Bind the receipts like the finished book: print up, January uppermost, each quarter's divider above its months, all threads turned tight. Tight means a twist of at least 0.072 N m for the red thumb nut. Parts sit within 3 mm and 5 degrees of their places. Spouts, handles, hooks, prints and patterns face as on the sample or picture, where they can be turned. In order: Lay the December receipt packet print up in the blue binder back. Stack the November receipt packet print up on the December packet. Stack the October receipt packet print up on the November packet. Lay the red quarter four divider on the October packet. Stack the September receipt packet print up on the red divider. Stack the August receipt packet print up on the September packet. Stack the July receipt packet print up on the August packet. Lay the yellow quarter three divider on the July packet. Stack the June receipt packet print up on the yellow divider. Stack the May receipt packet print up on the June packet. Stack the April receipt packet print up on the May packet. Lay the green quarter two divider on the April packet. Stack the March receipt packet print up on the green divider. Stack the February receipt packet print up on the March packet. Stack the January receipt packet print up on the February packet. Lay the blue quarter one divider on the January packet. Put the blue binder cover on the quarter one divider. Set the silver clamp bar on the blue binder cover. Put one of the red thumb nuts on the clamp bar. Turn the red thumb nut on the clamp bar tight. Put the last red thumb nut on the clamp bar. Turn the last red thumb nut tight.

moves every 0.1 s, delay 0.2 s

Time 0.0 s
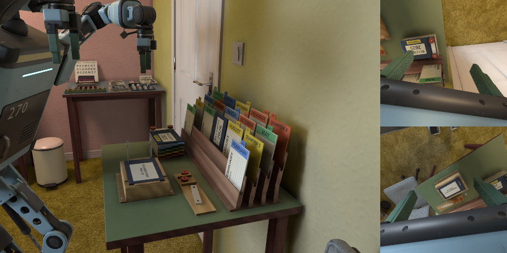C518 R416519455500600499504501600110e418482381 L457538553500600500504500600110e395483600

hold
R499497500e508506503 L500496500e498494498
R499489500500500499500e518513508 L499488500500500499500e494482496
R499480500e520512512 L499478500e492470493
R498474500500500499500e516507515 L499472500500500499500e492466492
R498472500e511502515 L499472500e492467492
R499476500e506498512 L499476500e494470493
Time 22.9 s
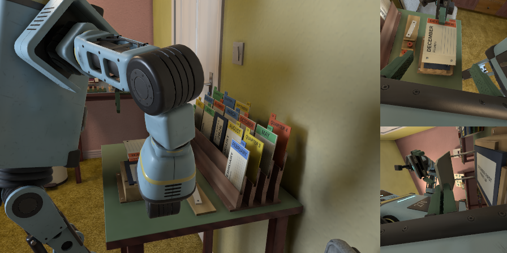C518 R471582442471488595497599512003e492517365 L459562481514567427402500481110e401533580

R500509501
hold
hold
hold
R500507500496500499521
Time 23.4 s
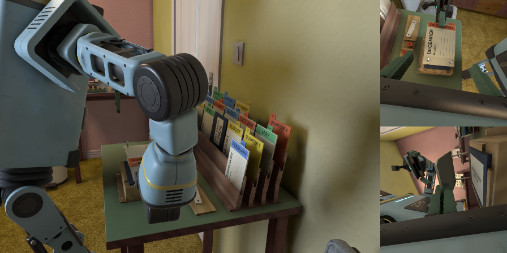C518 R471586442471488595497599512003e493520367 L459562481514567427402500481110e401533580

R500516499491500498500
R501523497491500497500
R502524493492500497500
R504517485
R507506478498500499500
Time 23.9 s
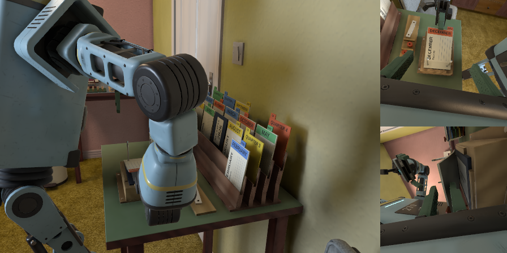C518 R471594441471500596500600500024e494521368 L459562481514567427402500481110e401533580

R510497476499498497500
R512490479498496495500
R516482490496493491500
R520475504495490488500
R521475514494489487500e487474489
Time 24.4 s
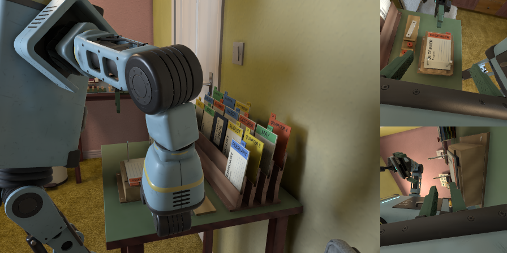C518 R477592431465508593509599495024e489513363 L459562481514567427402500481110e401533580

R520478520494489487500
R520480523494489487500
R520480525495489487500
R518481526495489487500
R518482528494489487500
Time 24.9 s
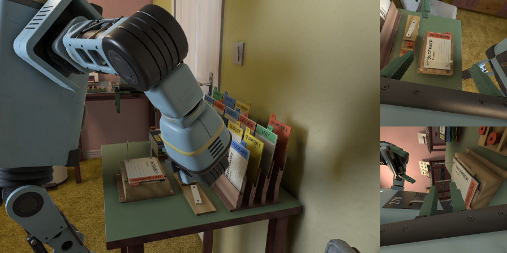C518 R488579441451529582535593489024e485504359 L459562481514567427402500481110e401533580

R518483529494489487500
R517484529494490487500
R517484530494490487500
R517484530494489487500
R517486530494489487500
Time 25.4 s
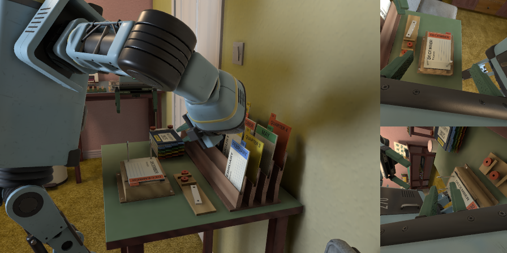C518 R498570457445551566560579489024e491507364 L459562481514567427402500481110e401532580

R517486531494489487500
R516486532493490487500
R516487531493490487500
R516488532493489487500
R516489532493490487500
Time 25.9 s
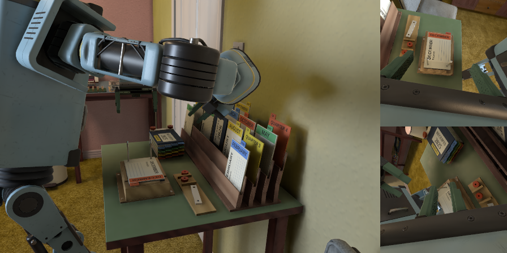C518 R507563474448572547579561494024e503516379 L459562481514567427402500481110e401532580

R516489532494490486500
R516489532494490486500
R516490533493490487500
R516491534492490487500e515491551
R516492534493490486500e511485551
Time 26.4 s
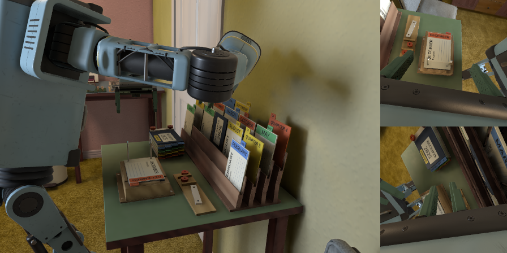C518 R517557492461588527592539505024e515519405 L459562481514567427402500481110e401532580

R516493534493490486500e507485551
R516492535493490486500
R516498535492490487500
R517499536493490486500
R517505535494491487500
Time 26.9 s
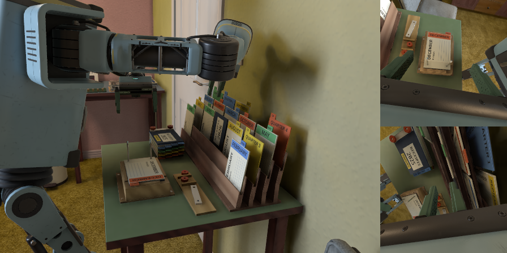C518 R526553511482598508597517520024e518511434 L459562481514567427402500481110e401533580

R513516528495493490500
R509526518497496494500
R503530508
R499529501
R497523499
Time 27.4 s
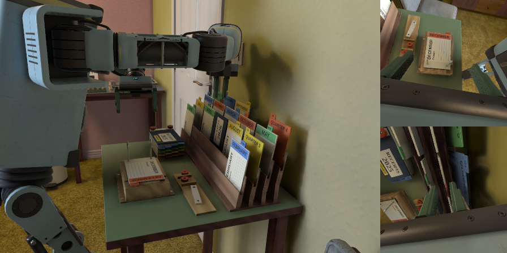C518 R532562524496600498596504529024e514512451 L459562482514567427402500481110e401533580

R497516499
R499508500
R500503500
hold
hold
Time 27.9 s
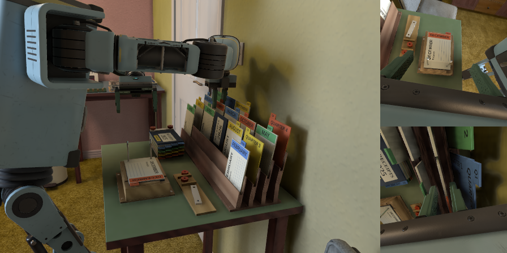C518 R531570524496600499596504529024e514516450 L459562481514567427402500481110e401533580

R500500500500500500476
hold
hold
hold
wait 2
R500494500
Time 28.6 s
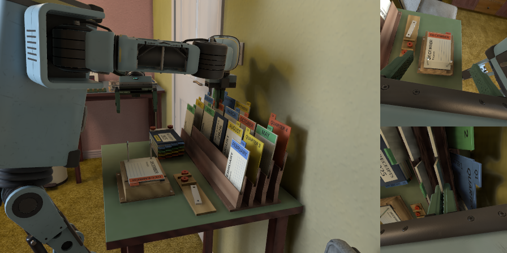C518 R531570524496600499596504529003e514516450 L459562481514567427402500481110e401533580

R500483500
R500470500
R500460500
R502454500
R503450500
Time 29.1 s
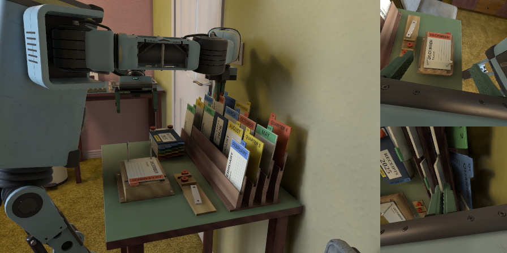C518 R531558524496600499596504529003e514510451 L459562481514567427402500481110e401533580

R503450497502500501500
R502452493505501504500
R501458489508502508500
R499465486511503511500
R497472483513504512500
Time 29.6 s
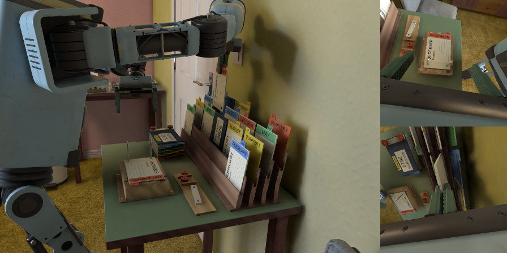C518 R532531521490599507596508528003e514499448 L459562482514567427402500481110e401533580

R496476480513504512500
R494480475513504513500
R493485472512505513500
R491490469512505513500
R490495467512505514500e498514448
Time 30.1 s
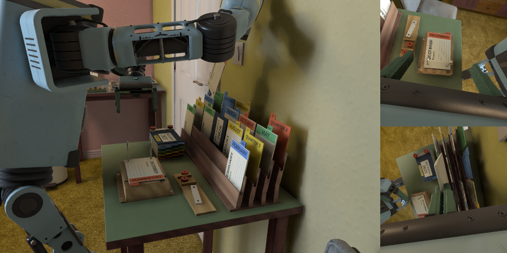C518 R530519509470590532594523524003e518503429 L459562482514567427402500481110e401533580

R489500466512505514500
R488503466511505514500
R487507465511506514500
R487510465511506514500
R487513465510506515500
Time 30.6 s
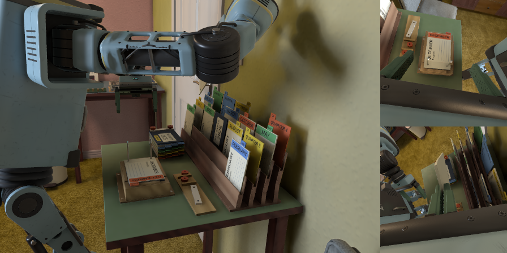C518 R523519491454570555588542521003e514511399 L459562481514567427402500481110e401533580

R486514466509506515500
R485516466508507515500
R485519466508507515500
R484521465508507515500
R483521466507507515500
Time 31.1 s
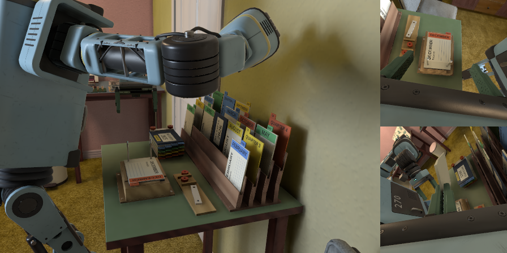C518 R515528471446544572576562519003e498510371 L459562481514567427402500481110e401533580

R482523467505507515500
R482525467505507516500e474484480
R481527467504507517500e478490484
R479528468503507517500
R478529470503507516500
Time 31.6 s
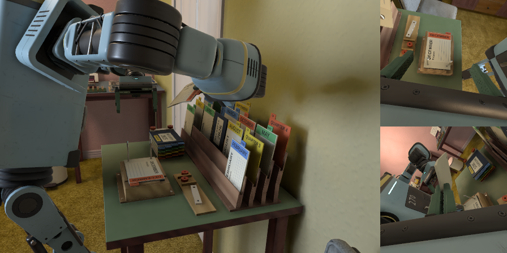C518 R504541453448519583557580517003e483500358 L459562482514567427402500481110e401533580

R477531472502507516500
R476531473501507517500
R475532475499506517500
R472533480499506517500
R470534485499506517500
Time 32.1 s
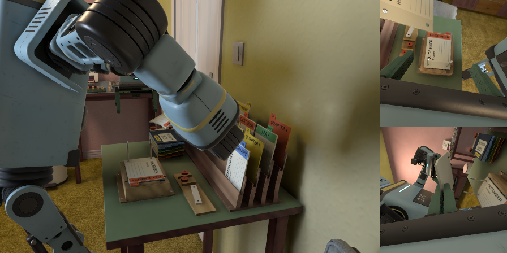C518 R492557437458501591532594513003e478497355 L459562481514567427402500481110e401533580

R469532492498506517500
R469529501497505516500
R472522507497504513500
R480514509497503510500
R489506508498501506500
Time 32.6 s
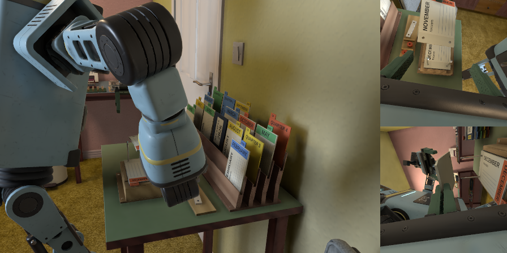C518 R475573435469493595503600508003e484504359 L459562481514567427402500481110e401533580

R496502504
R499500501500500500500
hold
hold
R498504507500501500500
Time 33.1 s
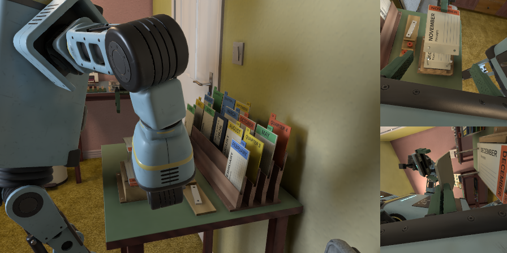C518 R472575437471493595498600506003e485506359 L459562481514567427402500481110e401533580

R496507513
R496508513500501500500
R497508510
R498508506
R499507502
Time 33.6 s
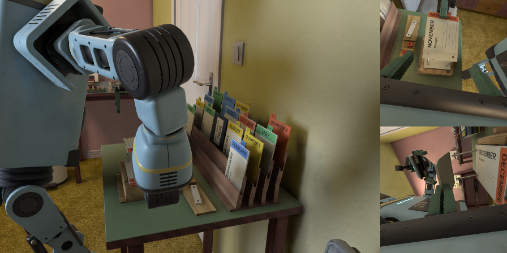C518 R471578442472493596498600506003e488510362 L459562481514567427402500481110e401533580

R499505499
R499503499
R500503501
R501503501
R502502500
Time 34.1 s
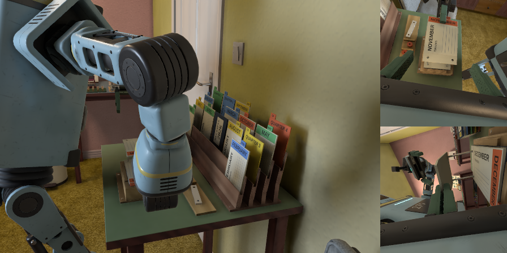C518 R470581442472493596498600506003e490513363 L459562481514567427402500481110e401533580

R502502499
R501503499
R500505498
R499509499
R499511501
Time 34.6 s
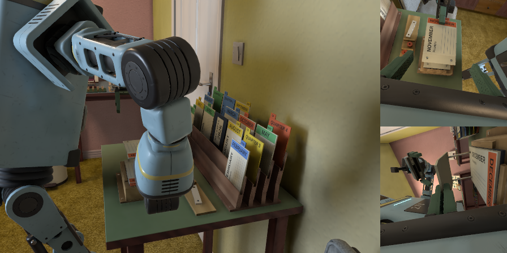C518 R471583442472494596498600506003e490514364 L459562481514567427402500481110e401533580

R500508501
hold
hold
hold
R500508500497500499521
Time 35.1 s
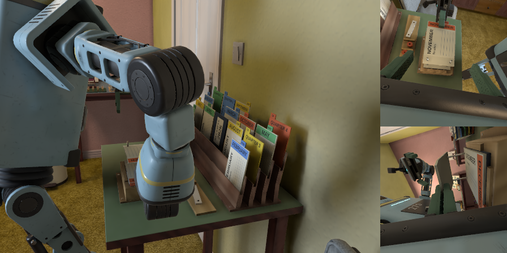C518 R471586442472494596498600506003e492517365 L459562481514567427402500481110e401533580

R500516499494500498500
R501521495495500498500
R503521490497500499500
R505514483498500500500
R508504477
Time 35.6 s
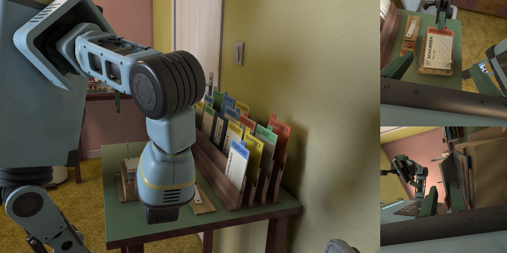C518 R471594440472501596500600499024e493520367 L459562481514567427402500481110e401533580

R512496475500497496500
R516490478501493492500
R522484488501490489500
R526481498501488488500
R526479505500487487500
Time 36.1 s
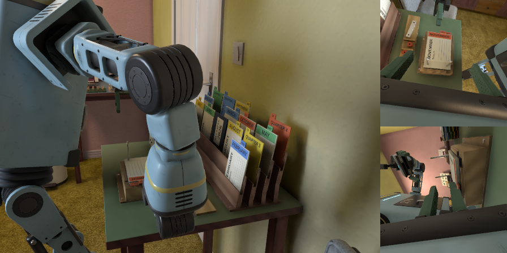C518 R479591429464504593511599500024e490514364 L459562481514567427402500481110e401533580

R527479508500487486500
R526480509500488486500
R526481510499488486500
R526481512498489486500
R525482513497489486500
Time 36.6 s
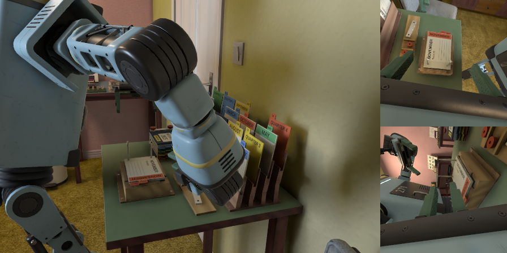C518 R493580433445517582536593505024e489508362 L459562481514567427402500481110e401533580

R524483513497489486500
R524483513497489486500
R524484513496489486500
R523484514495490486500
R522485514495491486500
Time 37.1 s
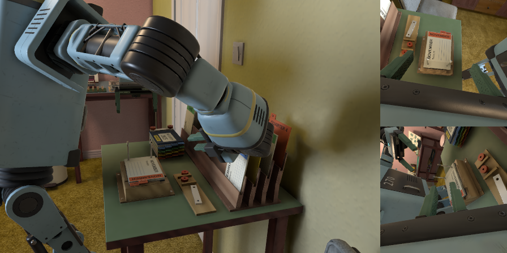C518 R507571440436538566558581509024e491509364 L459562481514567427402500481110e401533580

R522486514495490486500
R521487514494490486500
R521487514494491485500
R521487514493492485500
R520488513493492485500
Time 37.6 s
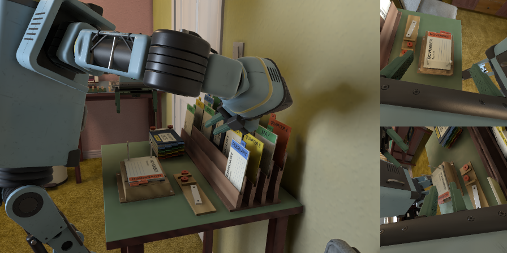C518 R519563447439562549576563514024e497512371 L459562481514567427402500481110e401533580

R520489513493492485500
R520490514492493485500e515499520
R520490514492493485500
R520490514492493485500
R519492513492493485500
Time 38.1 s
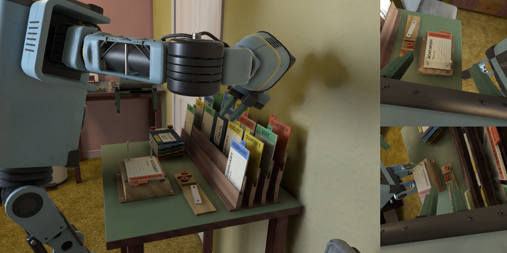C518 R531557455454584530589542518024e505512381 L459562481514567427402500480110e401533580

R519493514492494485500
R519495514491494485500
R519496514491494485500
R519499514491495485500
R519503515492496485500
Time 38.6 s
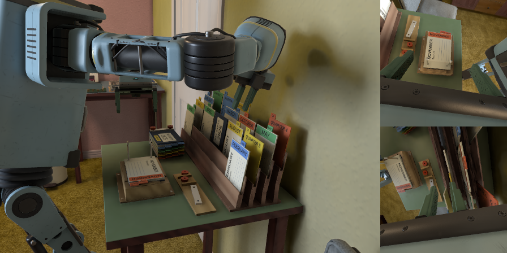C518 R542553462477597511595519525024e512511394 L459562481514567427402500481110e401533580

R517513514493496488500
R513524512495497491500
R506529506
R499527501
R496522499
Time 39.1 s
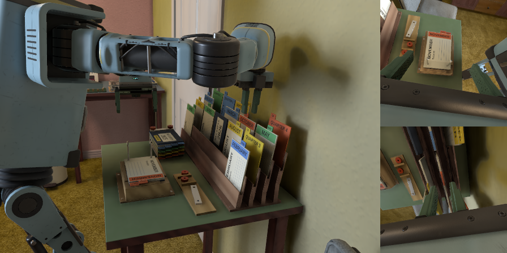C518 R550562469496600499596504529024e515513402 L459562482514567427402500481110e401533580

R497516499
R499508499
hold
R500501500
hold
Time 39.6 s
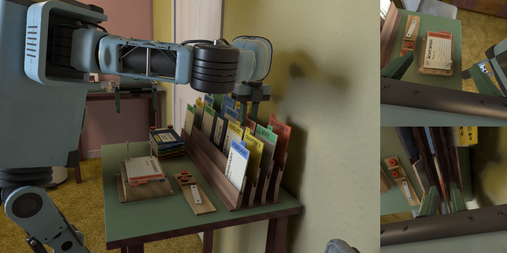C518 R548569468496600499596504529024e514516401 L459562481514567427402500481110e401533580

R500500500
hold
R500499500500500500476
R500500500
hold
hold
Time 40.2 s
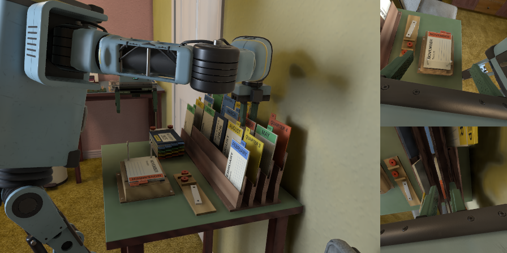C518 R548569468496600499596504529008e514516401 L459562481514567427402500481110e401533580

hold
hold
R500494500
R500483500e500491500
R500470500
R500460500
